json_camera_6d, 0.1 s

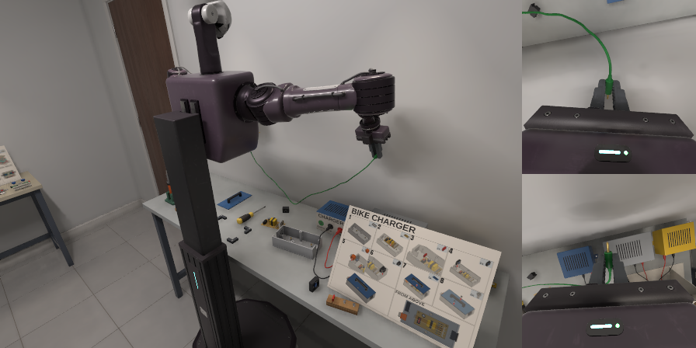R 443 -75 1096, 39 76 53, 63 20 -75, 12. L -33 -221 1555, 30 73 61, -57 -37 73, 12. Base. Camera 1586, -9 -91 -41
{"right": {"position": [0.443, -0.075, 1.096], "rotation": [0.677, -0.621, 0.395, 0.625, 0.202, -0.754], "gripper": 0.012}, "left": {"position": [-0.033, -0.221, 1.555], "rotation": [-0.766, 0.568, -0.302, -0.567, -0.374, 0.734], "gripper": 0.012}, "base": [0.000, 0.000, 0.000]}

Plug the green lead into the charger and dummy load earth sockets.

{"right": {"position": [0.460, -0.069, 1.076], "rotation": [0.616, -0.647, 0.450, 0.678, 0.144, -0.721], "gripper": 0.000}, "left": {"position": [-0.052, -0.233, 1.554], "rotation": [-0.719, 0.597, -0.356, -0.630, -0.343, 0.697], "gripper": 0.000}, "base": [0.000, 0.000, 0.000]}
